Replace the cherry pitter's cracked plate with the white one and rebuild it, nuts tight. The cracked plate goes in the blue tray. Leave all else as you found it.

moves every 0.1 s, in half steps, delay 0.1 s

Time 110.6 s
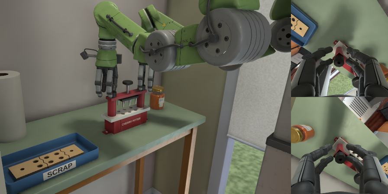C519 R501571490500600500500500400034t518475647i518525647m482526647r482475647e571533465 L467571464500600500500500600035t518526647i518475647m482474647r482526646e514523405

R494498515500380500500 L508498482500380500500
R490498515500378500500 L512500484500376500500
R489498513500376500500 L515500487500376500500
R486498508501376502500 L517498490500378500500
R484498504501378502500t500505500i500495500m500495500r500505500e497490502 L519498494500378500500t500495500i500504500m500504500r500496500e508504493
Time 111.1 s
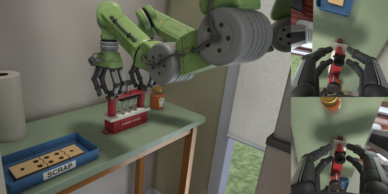C519 R499571494501600500589499454034t518475647i518525647m482526647r482475647e569527467 L470571461499600500411499546035t518526647i518475647m482474647r482526646e515530402

R485498502501384502500t500510500m500489500r500510500e494500501 L519498496499384498500t500489500i500510500m500510500r500490500e507496496
R488498500500408500500t500505500i500495500m500495500r500505500e492504502 L515500498499408498500t500494498i500507498m500508498r500493498e505492497
R495500498500452500500t500506500i500494500m500499500 L509502500500452500500t500499500i500501500m500501500r500499500
R502500499500506500500i500495500m500500499r500500499 L500500500500504500500t500497500i500503500
R512500500500560500500t500505498i500493498m500490497r500509497 L492500498500560500500t500491498i500511497m500514496r500487497
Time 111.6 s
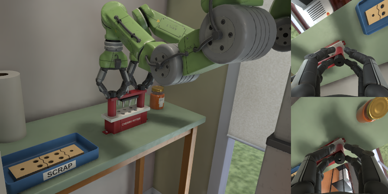C519 R496571494500600500597500522018t518484647i518518647m482522647r482479647e566526468 L473571460500600500403500477022t518519646i518481646m482478647r482522646e517530401

R518500499500598500500t500512495i500483493m500477492r500521492 L486500499500598500500t500480492i500527488m500529488r500472488
R520498495500616500500t500519490i500474486m500467485r500532485 L485500502500616500500t500474486i500536478m500541477r500460478
R518498492500620500500m500468485 L485498506500620500500t500483490i500524485m500538480r500464481
R516498488500624500500t500507496i500489494m500471487r500528487 L487498510501624502500t500491495i500514493m500531485r500471486
R513498486500624500500t500499500i500499500m500481493r500518493 L488498511501626502500t500498498i500504498m500522491r500480492
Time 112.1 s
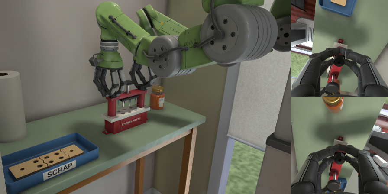C519 R500571493500600500579500439000t518494642i518505641m482520647r482481646e569530467 L469571461501600500420501561000t518506642i518496640m482480646r482519646e516526402

R509498483500624500500t500493503i500509504m500491498r500508498 L492498514501624502500t500505502i500494503m500512497r500490497e489490513
R505498481500622500500t500491503i500512504m500493498r500506499e497512499 L495498516500622500500t500510503i500487505m500505499r500497499e490494515
R501498481500618500500t500495502i500508503m500491497r500507498e499500498 L498498517500616500500i500488504e492496514
R498498485500594500500i500503500m500490496r500509497 L501500513500594500500m500505498r500496499e494500510
R499500494500548500500t500497501i500504501m500494498r500504498 L501500506503548501500t500505501i500494501m500502499r500499499
